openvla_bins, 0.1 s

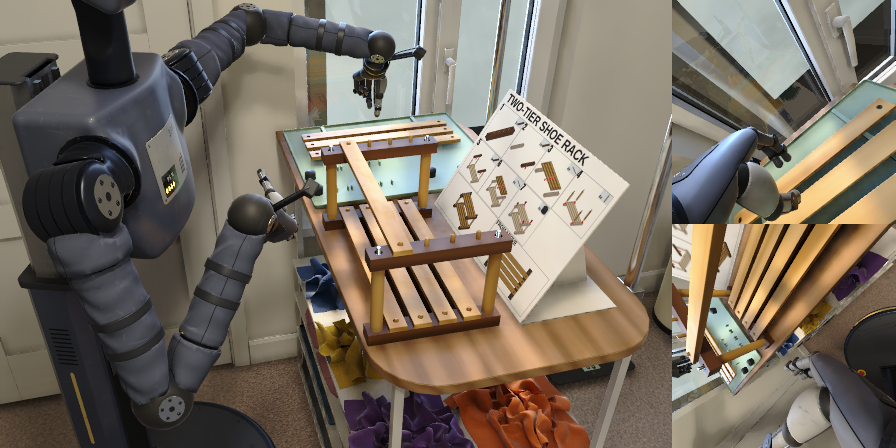R -113 -48 1286, -18 -54 82, 42 72 56, 96, tips 15 -12 123, 21 106 124, 4 106 125, -13 107 122, -28 104 102. L 101 -304 1761, 1 84 54, 16 54 -83, 38, tips 15 -20 125, 24 -73 125, 6 -73 125, -10 -40 66, -21 -40 59. Base. Camera 806, -1 -84 -55

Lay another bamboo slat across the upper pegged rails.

128 128 128 128 128 128 255 128 128 128 128 128 128 128 128 128 128 128 128 128 128 128 129 130 137 128 124 126 102 128 128 128 128 128 128 128 128 128 128 128 128 128 128 128 128 128 128
